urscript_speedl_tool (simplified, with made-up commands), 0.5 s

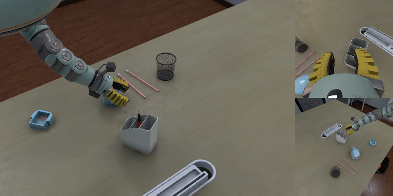R -70 740 800, 81 58 3, 5 -1 -100, 47. Camera 946, 1 69 73, 100 -1 0

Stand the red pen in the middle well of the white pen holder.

speedl(in_tool([-0.102, -0.171, -0.069, 0.03, -0.43, -0.01]), a=5)
rq_move(227)
